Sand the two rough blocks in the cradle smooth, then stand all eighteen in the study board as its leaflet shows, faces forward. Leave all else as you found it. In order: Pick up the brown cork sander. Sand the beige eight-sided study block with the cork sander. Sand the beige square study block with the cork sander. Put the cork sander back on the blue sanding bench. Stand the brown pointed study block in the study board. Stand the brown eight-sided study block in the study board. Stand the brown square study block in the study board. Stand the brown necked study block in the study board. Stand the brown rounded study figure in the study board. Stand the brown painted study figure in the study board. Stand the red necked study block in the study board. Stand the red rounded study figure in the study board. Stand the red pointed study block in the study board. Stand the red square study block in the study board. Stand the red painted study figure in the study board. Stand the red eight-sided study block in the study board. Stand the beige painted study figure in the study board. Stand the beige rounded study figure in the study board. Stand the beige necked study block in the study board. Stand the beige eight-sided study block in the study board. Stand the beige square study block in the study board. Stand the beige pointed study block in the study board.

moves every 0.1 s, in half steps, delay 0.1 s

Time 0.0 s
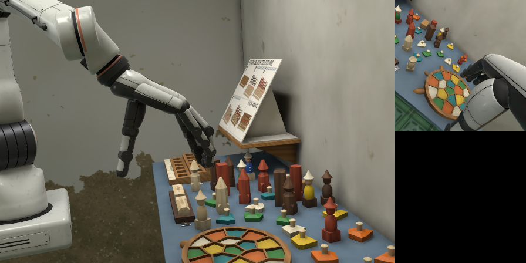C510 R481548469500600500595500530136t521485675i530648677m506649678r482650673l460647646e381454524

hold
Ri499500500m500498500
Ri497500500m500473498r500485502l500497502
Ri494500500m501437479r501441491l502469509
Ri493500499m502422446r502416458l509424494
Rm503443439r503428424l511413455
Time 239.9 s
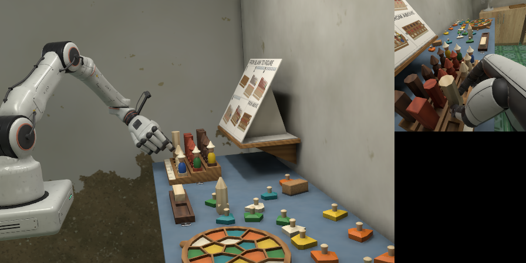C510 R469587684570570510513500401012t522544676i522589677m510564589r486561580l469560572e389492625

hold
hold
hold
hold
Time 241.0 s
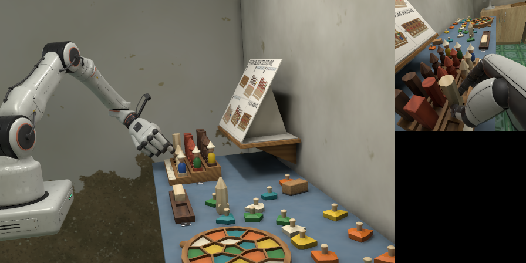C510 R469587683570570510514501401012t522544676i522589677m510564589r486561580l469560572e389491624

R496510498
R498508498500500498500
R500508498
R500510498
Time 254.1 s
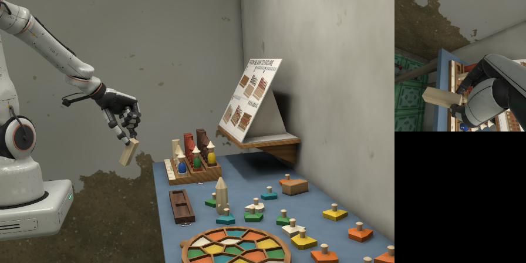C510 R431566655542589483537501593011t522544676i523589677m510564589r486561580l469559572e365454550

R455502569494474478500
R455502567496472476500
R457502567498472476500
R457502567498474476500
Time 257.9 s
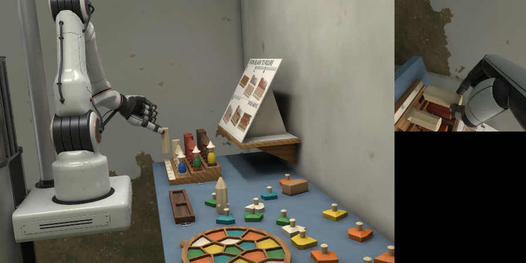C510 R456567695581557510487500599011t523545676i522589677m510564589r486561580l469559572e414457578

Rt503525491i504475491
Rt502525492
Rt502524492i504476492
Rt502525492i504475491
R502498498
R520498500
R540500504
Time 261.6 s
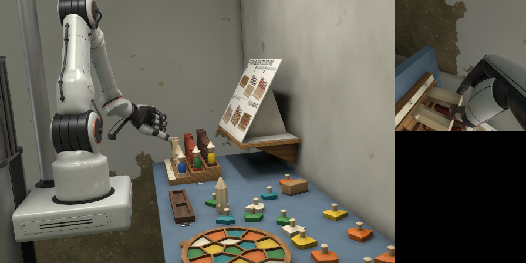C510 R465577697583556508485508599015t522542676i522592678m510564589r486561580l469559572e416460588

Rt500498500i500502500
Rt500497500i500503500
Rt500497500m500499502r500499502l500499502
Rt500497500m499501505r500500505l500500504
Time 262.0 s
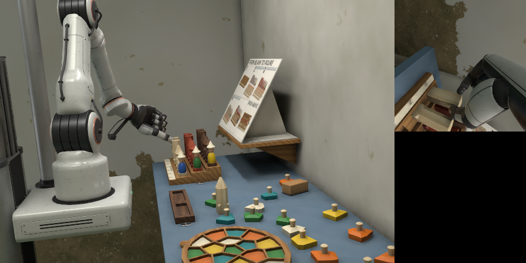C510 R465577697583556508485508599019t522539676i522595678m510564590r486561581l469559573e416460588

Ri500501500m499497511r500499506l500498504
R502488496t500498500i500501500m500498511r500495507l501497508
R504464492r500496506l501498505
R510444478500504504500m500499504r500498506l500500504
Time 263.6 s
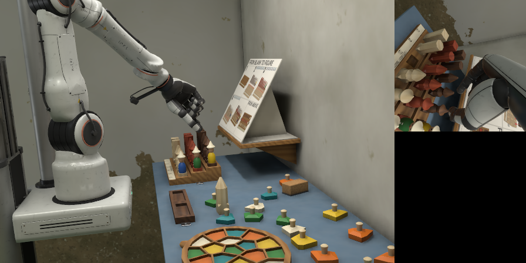C510 R496560651555583489514505599021t522537676i522597678m509562605r486557594l470555584e410454548

R531496436502512512500
R531496432502512512500
R529498426502512512500
R527498420502512514500
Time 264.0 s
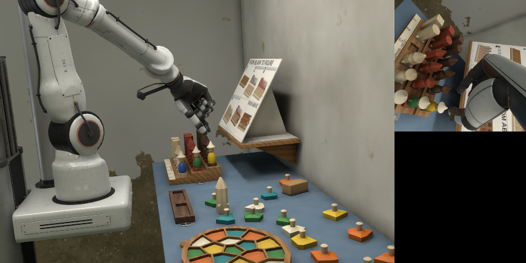C510 R502560636545588487521503598021t522537676i522597678m509562605r486557594l470555584e405455545

R525496412504512514500
R523498400504514516500
R519500394504514516500
R515500392504514516500
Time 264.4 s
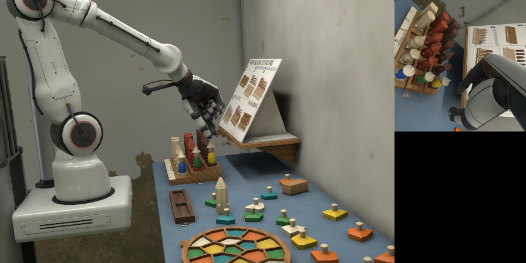C510 R506560616534593488530501595021t522537676i522597678m509562605r486557594l470555584e396456545

R511500392502514516500
R509500392502514516500
R509502392502514516500
R507502390502514516500
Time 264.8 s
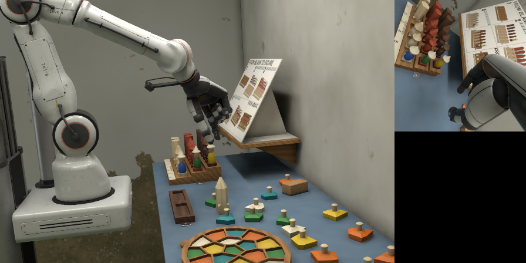C510 R508560593522597491539500592021t522537676i522597678m509562605r486557594l470555584e391457551

R505502390504514516500
R505502388504512516500
R505506390504512518500
R507508390504514518500
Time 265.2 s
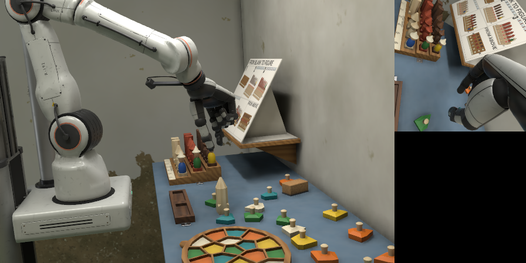C510 R508560569512599496547498588021t522537676i522597678m509562605r486557594l470555584e397455558

R509518396502512518500
R511532404502510516500
R509542430502508512500
R504546462500506508500
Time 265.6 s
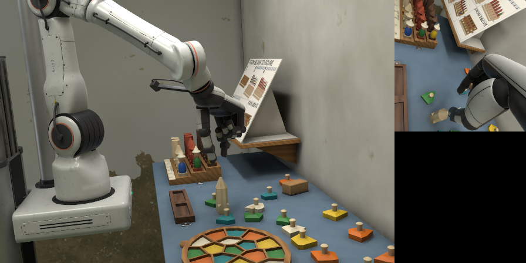C510 R510567549501600502554498584021t522537676i522597678m509562605r486557594l470555584e412454556

R500534486
R498514498
R498502500
hold
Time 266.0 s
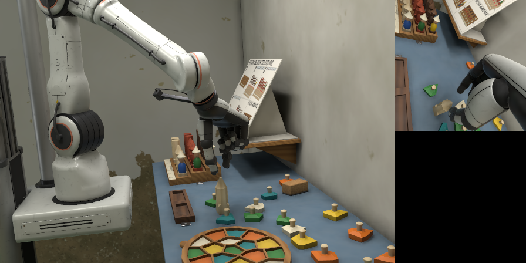C510 R510570548500600500555500583021t522537676i522597678m509562605r486557594l470555584e415454554

hold
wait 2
R496500502
hold
hold
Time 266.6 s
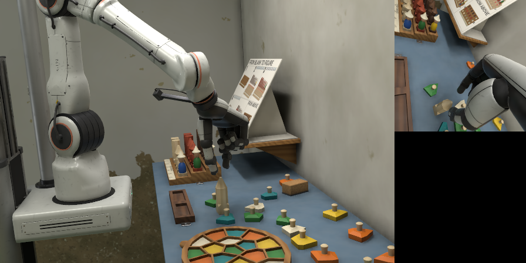C510 R510570548500600500555500584021t522537676i522597678m509562605r486557594l470555584e415454554

R500504500t500498500i500501500
R500520500t500496500i500503500
R500540500500498500500
R500552498
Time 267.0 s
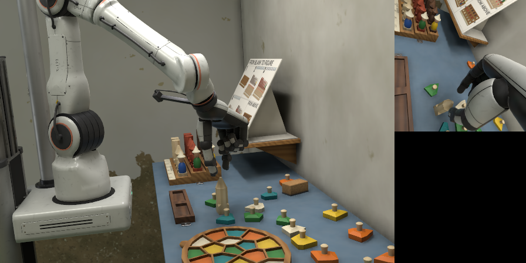C510 R510575548500600500554500584026t522533676i522599678m509562606r486557594l470555584e418454553

R500556498
R500550500
R500538500
R498518500
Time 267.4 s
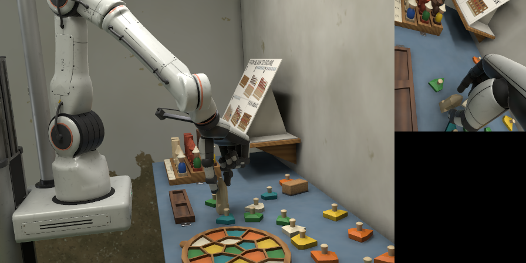C510 R510585548499600500554500584027t522533676i522599678m509562606r486557594l470555584e425454550

R498504500
hold
hold
Rt500503500i500498500
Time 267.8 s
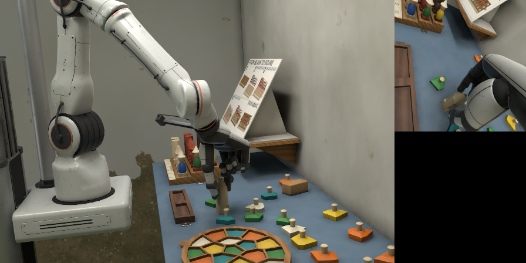C510 R510586548500600500554500584027t522533676i522599678m509562606r486557594l470555584e425454549

Rt500508500i500492500
Rt500504500i500496500
Rt500505499i500495499m500500499r500500499l500500499
Rt499500500i499499500m500500499r499500500l500500501
Rt499502500i499496500m499500500
Rm500500501r500500501l500500501
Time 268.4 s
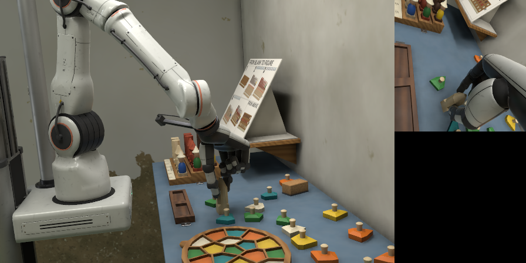C510 R510586548500600500554500584017t521539676i522593678m509562605r486557593l470555584e425454550

Rt500503500i500495500m500500501
Rt500503500
Rt500499501i499500500
Rt501506499i501493498m500500498r500500498l501500498
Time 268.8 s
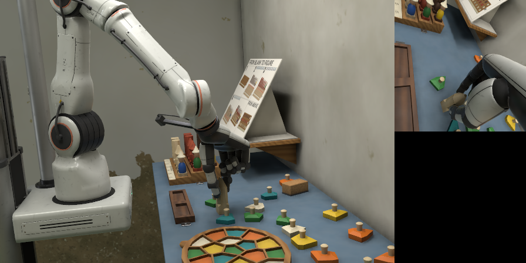C510 R510586548500600500554500584015t521540677i522591678m509562605r486557594l469555585e425454550

Rt501513497i502486496m500499495r500500496l501501496
Rt502520494i503481494r500500496
Rm500500495r500500496l501501496
Rt502520494i503481494m500500495r500500496l501501496
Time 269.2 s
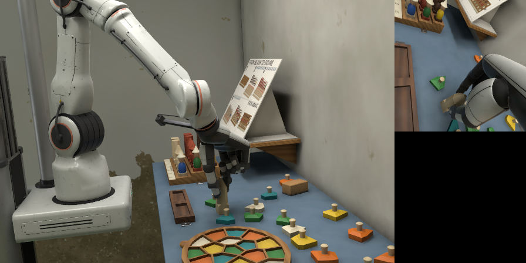C510 R510586548500600500554500584012t521542676i522589678m509561601r486557590l470556581e425454550

Rr500500496
Rm500500496r500501496l500501497
R498496500m500500496r500501496l500501497
R498474502
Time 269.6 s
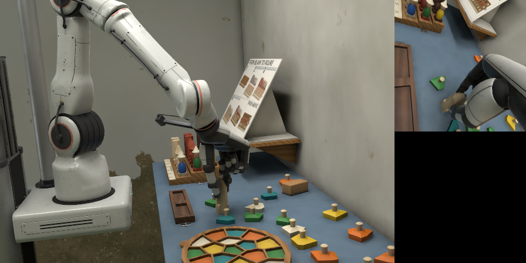C510 R510586548500600500554500584012t521542676i522589678m509562596r486557585l470557577e425454550

R498446506500498500500m500500496r499501496l500501497
R494422522500492500500
R488412540500486500500m500501497r499501497l500501497
R481416560500478502500
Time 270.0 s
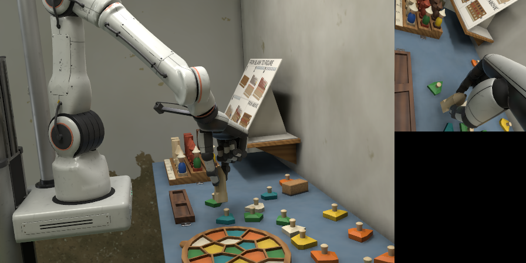C510 R509571553501600499550500587012t521542676i522589678m509562591r486558581l469559573e414454555

R477428574502474502500m500502498r500502499
R475442586502470502500
R473452592502466502500
R471462596502466502500r499502499
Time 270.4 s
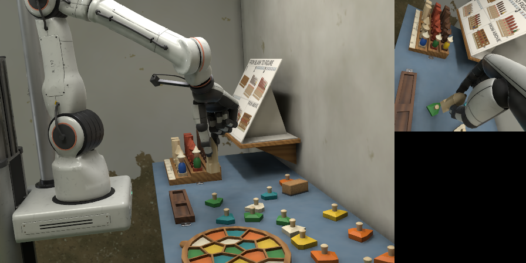C510 R504559568501600499532501595013t521542676i522589678m509564589r486560580l469559572e404454557

R469468602504464502500
R467476602504464502500
R467482602504464502500
R469486604504464502500
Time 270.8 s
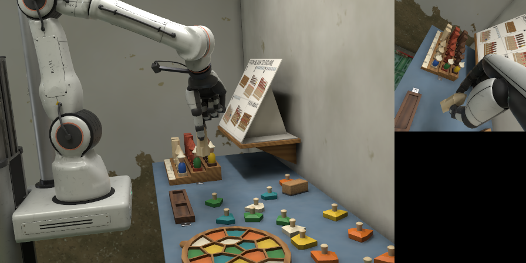C510 R497553590501600498506502600013t521542676i522589678m509564589r485561579l469559572e403454554

R469490604504464502500
R469492602504464502500
R467494604506462500500
R467496604506462500500
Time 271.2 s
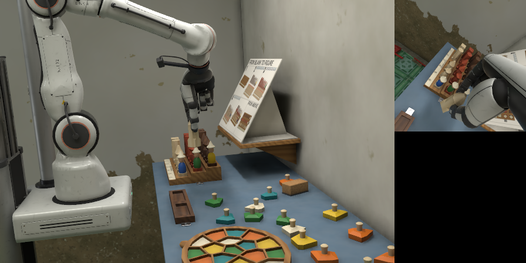C510 R490551616501600498475502597013t521542676i522589678m509564589r485561579l469559572e410454553

R467498604504464502500
R469498604504464502500
R469500604506464502500
R467504604506464502500
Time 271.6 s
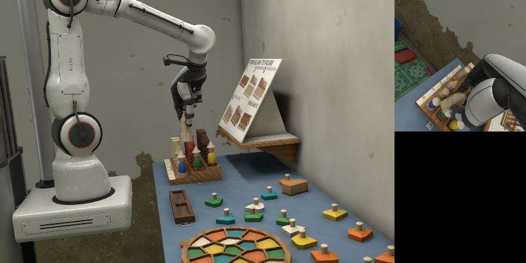C510 R484550636501600499452502588013t521542676i522589678m509564589r485561579l469559572e422454559

R467508602504464502500
R469518600504464500500
R469530598504466500500
R475552582504472502500
